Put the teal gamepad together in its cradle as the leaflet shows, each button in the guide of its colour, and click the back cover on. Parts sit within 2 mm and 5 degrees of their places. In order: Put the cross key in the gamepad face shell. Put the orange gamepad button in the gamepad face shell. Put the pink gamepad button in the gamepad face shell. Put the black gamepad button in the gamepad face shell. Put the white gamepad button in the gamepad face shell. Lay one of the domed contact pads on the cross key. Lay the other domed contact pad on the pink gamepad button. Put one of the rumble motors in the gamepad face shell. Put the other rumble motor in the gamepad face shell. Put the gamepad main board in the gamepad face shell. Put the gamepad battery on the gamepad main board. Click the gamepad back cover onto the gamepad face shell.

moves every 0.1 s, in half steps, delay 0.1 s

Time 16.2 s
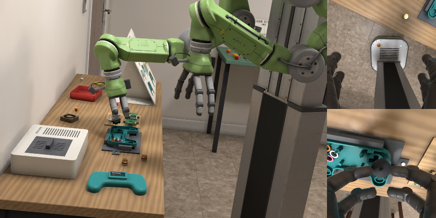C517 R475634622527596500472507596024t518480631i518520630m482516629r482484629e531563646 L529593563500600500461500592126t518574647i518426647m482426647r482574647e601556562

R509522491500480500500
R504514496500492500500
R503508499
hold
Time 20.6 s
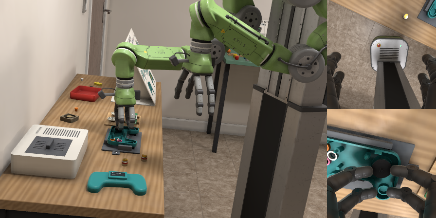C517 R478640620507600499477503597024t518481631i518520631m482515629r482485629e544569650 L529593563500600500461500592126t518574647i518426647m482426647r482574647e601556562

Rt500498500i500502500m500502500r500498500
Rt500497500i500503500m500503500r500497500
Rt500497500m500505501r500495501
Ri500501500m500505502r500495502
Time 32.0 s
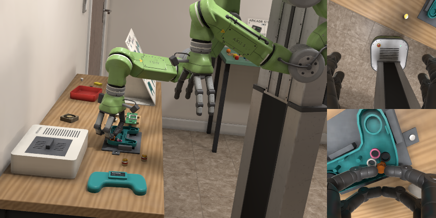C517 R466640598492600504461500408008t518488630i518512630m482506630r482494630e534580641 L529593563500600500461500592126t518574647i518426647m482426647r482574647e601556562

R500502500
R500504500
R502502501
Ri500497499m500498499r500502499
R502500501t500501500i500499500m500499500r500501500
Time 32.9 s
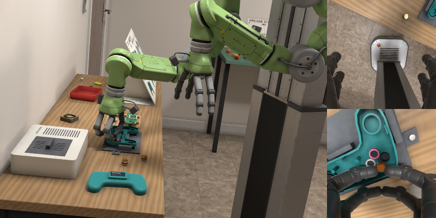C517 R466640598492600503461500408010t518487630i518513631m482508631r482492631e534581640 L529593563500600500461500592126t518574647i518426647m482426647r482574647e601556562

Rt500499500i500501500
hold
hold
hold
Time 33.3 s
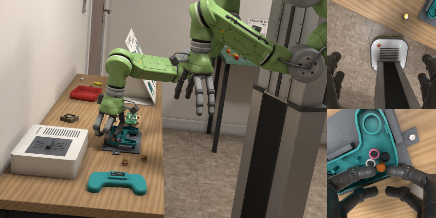C517 R466640598492600503461500408013t518485631i518515631m482514631r482486631e534581640 L529593563500600500461500592126t518574647i518426647m482426647r482574647e601556562

R502490501
R503480504
R502470514500504500500
R502468528500508500500t500498500i500502500m500502500r500498500
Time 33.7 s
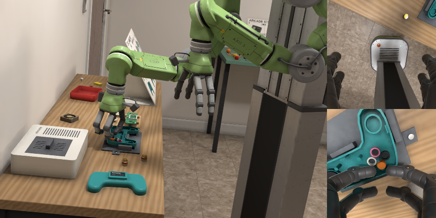C517 R466637599492600503460500408013t518485630i518514631m482514631r482486631e534580641 L529593563500600500461500592126t518574647i518426647m482426647r482574647e602556562

R501478547500512500500
R500490567500518500500
R500498589500524500500
R501500606501530498500
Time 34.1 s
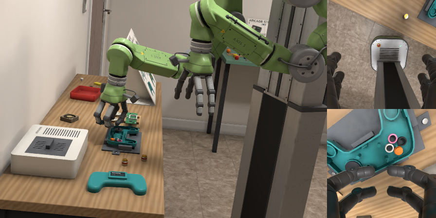C517 R466634612492600504449499414017t518483630i518516631m482516631r482484631e538581646 L529593563500600500461500592126t518574647i518426647m482426647r482574647e602556562

R501500614501532498500
R499500618503532499500
R500500621502532501500
R500498621502534501500
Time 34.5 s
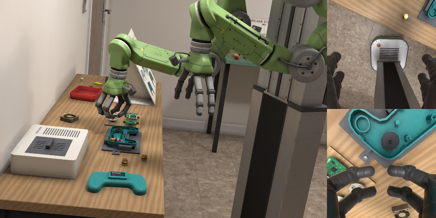C517 R466634637494600505430499428017t518483630i518516631m482516631r482484631e544581651 L529593563500600500461500592126t518574647i518426647m482426647r482574647e601556562

R498498620501534498500
R498500620501532498500
R497500622503532499500
R497500622503534499500
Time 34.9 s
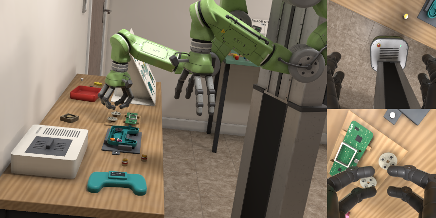C517 R465634663496600506415500447017t518483630i518516631m482516631r482484631e544581653 L529593563500600500461500592126t518574647i518426647m482426647r482574647e602556562

R497500622502534501500
R497500622502532501500
R497498613503530499500
R497498599503528499500
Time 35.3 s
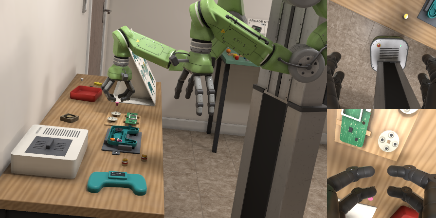C517 R464634688498600506405500469017t518483630i518516631m482516631r482484631e538581658 L529593563500600500461500592126t518574647i518426647m482426647r482574647e602556562

R498504580503522499500
R499508560502516501500
R500510536502510501500
R501510516
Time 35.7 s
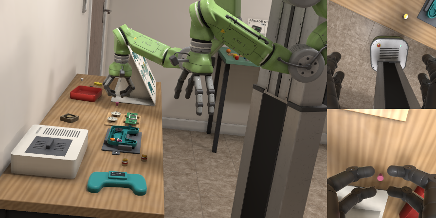C517 R464636701499600506402500481017t518483630i518516631m482516631r482484631e533580662 L529593563500600500461500592126t518574647i518426647m482426647r482574647e602556562

R502504505
hold
hold
hold
hold
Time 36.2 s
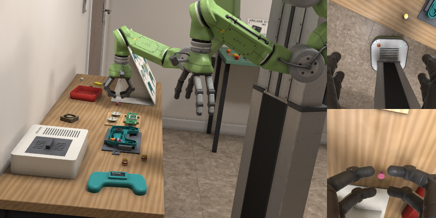C517 R464637702499600507402500481017t518483630i518516631m482516631r482484631e533580662 L529593563500600500461500592126t518574647i518426647m482426647r482574647e601556562

hold
hold
R502498496
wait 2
R502498501
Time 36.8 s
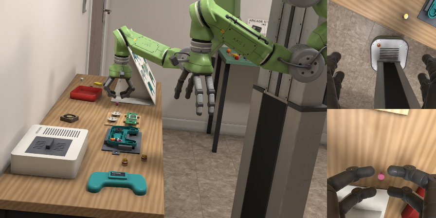C517 R464637702499600507402500481017t518483630i518516631m482516631r482484631e533581662 L529593563500600500461500592126t518574647i518426647m482426647r482574647e601556562

R502500501
R502504501500496500500
R504508500500490500500
R507516499500482500500
R507524499500476500500
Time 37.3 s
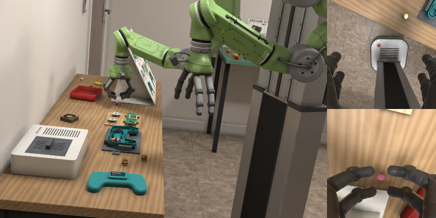C517 R465639702498600507403500474017t518483630i518516631m482516631r482484631e534581662 L529593563500600500461500592126t518574647i518426647m482426647r482574647e602556562

R504528500500480500500
R502528501499488502500
R503522499
R503512499
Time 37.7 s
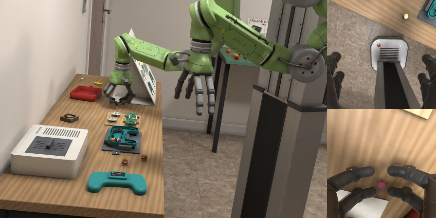C517 R465645702497600506406500465017t518483630i518516631m482516631r482484631e534582662 L529593563500600500461500592126t518574647i518426647m482426647r482574647e602556562

hold
hold
hold
Rt500506500i500495500m500495500r500505500
hold
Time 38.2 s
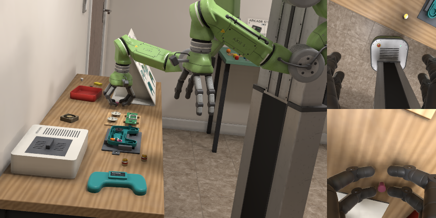C517 R465645702497600506406500465015t518484631i518516631m482515631r482485631e535582662 L529593563500600500461500592126t518574647i518426647m482426647r482574647e601556562

Rt500505500i500495500m500495500r500505500
Rt500503500i500495500m500495500r500505500
Rt500503500i500495500m500499499r500501499
Rt500503500i500495500m500500499r500500499
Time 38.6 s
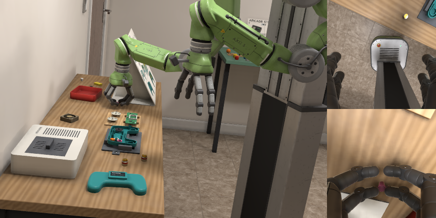C517 R465645702497600506406499465003t518490631i518509631m482512632r482488632e535582662 L529593563500600500461500592126t518574647i518426647m482426647r482574647e602556562

Rt500504500i500495500
Rt500504500
Rt500499499i500499499m500498499r500502499
Rt500500498i500497497m500496498r500504498
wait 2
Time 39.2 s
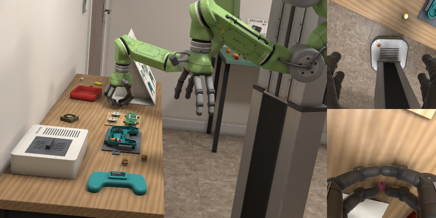C517 R465645702497600506406500465000t518492630i518506630m482512630r482488630e535582662 L529593563500600500461500592126t518574647i518426647m482426647r482574647e601556562

R502492496i500498499
R500480491500498500500
R497464479500494500500
R497452462500488500500
R495450444500482500500
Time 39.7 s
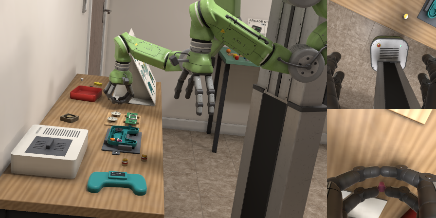C517 R464640699497600506408499462000t518492630i518506630m482512630r482488631e536581660 L529593563500600500461500592126t518574647i518426647m482426647r482574647e601556562

R495456426500476500500
R495470408500470500500
R497484395498466499500
R500494388498466499500
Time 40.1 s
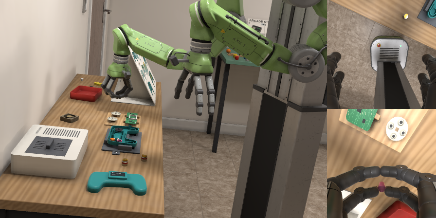C517 R463632682496600506416500445000t518492630i518506630m482512630r482488631e540581656 L529593563500600500461500592126t518574647i518426647m482426647r482574647e601556562

R503498387498464499500
R507500389498464499500
R509500388498464499500
R514500388498464499500e513496491
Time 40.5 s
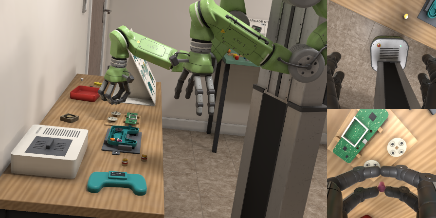C517 R464632658495600505433501425000t518492630i518506630m482512630r482488631e543581653 L529593563500600500461500592126t518574647i518426647m482426647r482574647e601556562

R518500388497464501500e513496493
R522500390497464501500e510498494
R525500392498464499500e504500493
R528500391498464499500e500500491
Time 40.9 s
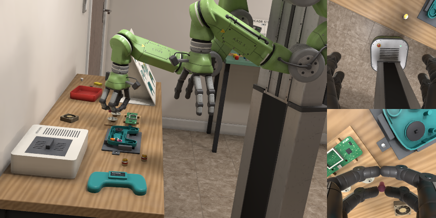C517 R467632635494600504455501411000t518492630i518506630m482512630r482488631e545580651 L529593563500600500461500592126t518574647i518426647m482426647r482574647e602556562

R532500393497464501500e498500490
R534500396497464501500
R537502400498466499500
R535508412498470499500
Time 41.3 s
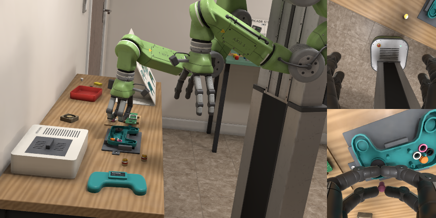C517 R474632612493600502480501402000t518492630i518506630m482512630r482488631e544580649 L529593563500600500461500592126t518574647i518426647m482426647r482574647e602556562

R531514426498474499500
R525524446496480498500
R517528462496486498500
R510524480
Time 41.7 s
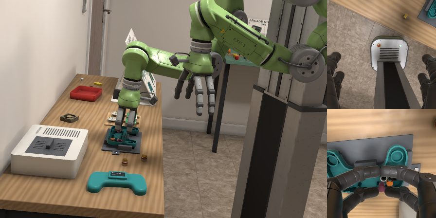C517 R480636598493600501497501400000t518492630i518506630m482512630r482488631e543581646 L529593563500600500461500592126t518574647i518426647m482426647r482574647e602556562

R504514493497498501500
hold
R502500501
hold
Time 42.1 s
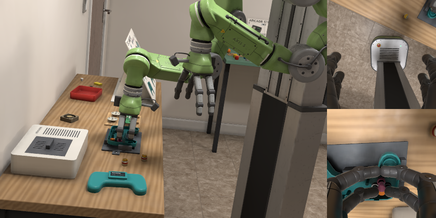C517 R480639596493600500499500400000t518492630i518506630m482512630r482488630e543582646 L529593563500600500461500592126t518574647i518426647m482426647r482574647e602556562

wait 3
R501500503
hold
hold
R502498501
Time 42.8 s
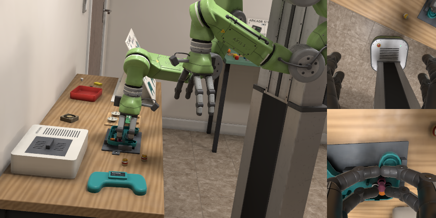C517 R480639596493600500499500400000t518492630i518506630m482512630r482488630e543582646 L529593563500600500461500592126t518574647i518426647m482426647r482574647e602556562

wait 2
R502500501
R502502501
hold
R502502501
R502502501
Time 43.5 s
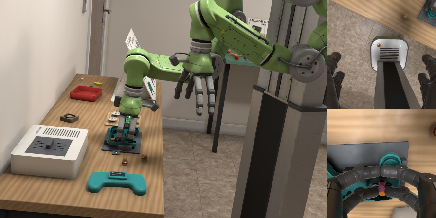C517 R480639596493600500499500400000t518492630i518506630m482512630r482488630e543582646 L529593563500600500461500592126t518574647i518426647m482426647r482574647e602556562

R502502501
R502502501
R502502501
hold
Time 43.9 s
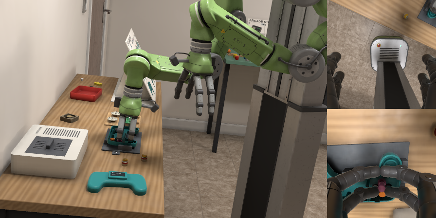C517 R481640596493600500499500400000t518492630i518506630m482512630r482488630e543582646 L529593563500600500461500592126t518574647i518426647m482426647r482574647e602556562

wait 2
Rt500499500i500501500m500498499r500502499
Rt500496501i500505501m500501500r500500499
Rt500494501i500508501m500502500r500498500
Ri500508500m500502500
Rt500497500i500505500
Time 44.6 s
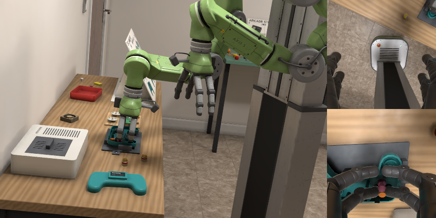C517 R481640596493600500499500400007t518487631i518511631m482513630r482487630e543582646 L529593563500600500461500592126t518574647i518426647m482426647r482574647e602556562

hold
hold
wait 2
R502496501 L502494501
R502482501e498480499 L502482501e497484501
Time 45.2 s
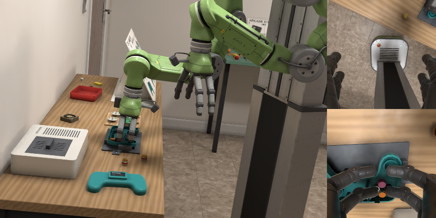C517 R481640596493600500499500400013t518486630i518514631m482514631r482486630e543582646 L529593563500600500461500592126t518574647i518426647m482426647r482574647e602556562

R502464501e498462499 L502466501e500466500
R500452500e498450499 L502452501e500452500
R502450501e498450499 L502450501e500450500
R502452501e500452500 L502452501e500454500
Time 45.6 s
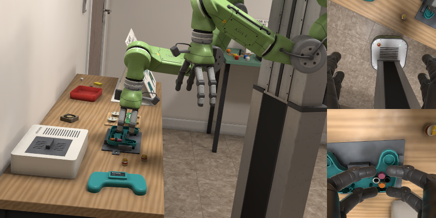C517 R480631596493600500499500400013t518486630i518514631m482514631r482486630e543573646 L529584563500600500461500592126t518574647i518426647m482426647r482574647e601547562

R502464501e500464500 L502464501e500466500
R502482501e500482500 L502482501
hold
hold
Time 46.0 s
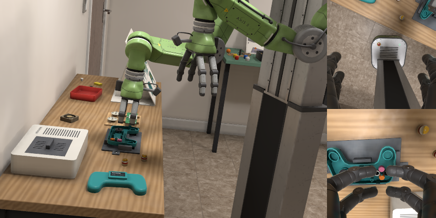C517 R481626596493600500499500400013t518486630i518514631m482514631r482486630e543568646 L529579563500600500461500592126t518574647i518426647m482426647r482574647e602542562

hold
hold
B500498501
B502492504
L501498503 B504481508
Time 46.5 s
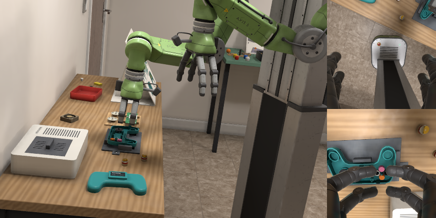C517 R480626596493600500500500400013t518486630i518514631m482514631r482486630e542568647 L529579563500600500461500592126t518574647i518426647m482426647r482574647e601542563

R497500505500500500500 B507470513
B509460518
B512451522
B513445524
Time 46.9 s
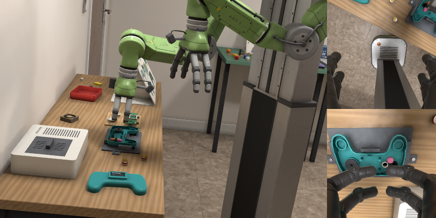C517 R471626604493600500505500400013t518486630i518514631m482514631r482486630e531568658 L522579574500600500456500590126t518574647i518426647m482426647r482574647e594542577

R499500502 B514441526
B514439527
B515439528
B514442526
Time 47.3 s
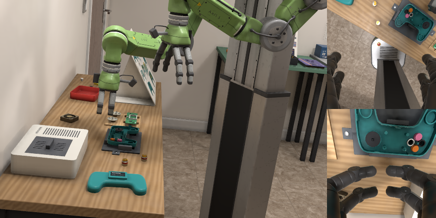C517 R456626616493600499512500401013t518486630i518514631m482514631r482486630e512568674 L509579590500600500449500586126t518574647i518426647m482426647r482574647e581542598

B513447524
B511453521
B509461518
B506471513
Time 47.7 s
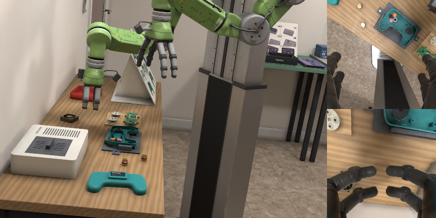C517 R443626625494600498519500402013t518486630i518514631m482514631r482486630e496568686 L497579602500600500444500583126t518574647i518426647m482426647r482574647e569542615

B504482508
hold
hold
hold
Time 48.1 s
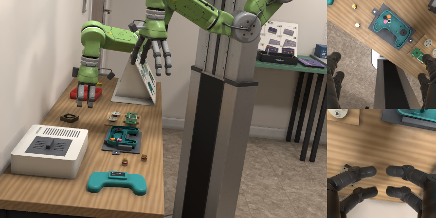C517 R441626626493600498520500402013t518486630i518514631m482514631r482486630e492568688 L495579604500600500443500582126t518574647i518426647m482426647r482574647e567542618

hold
hold
hold
B498500500
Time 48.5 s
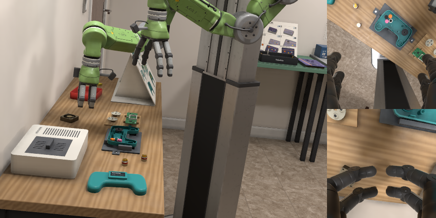C517 R441626626493600499520500402013t518486630i518514631m482514631r482486630e492568688 L496579604500600500443500582126t518574647i518426647m482426647r482574647e567542618

B489501503
B476503507
B466504510
B467503510
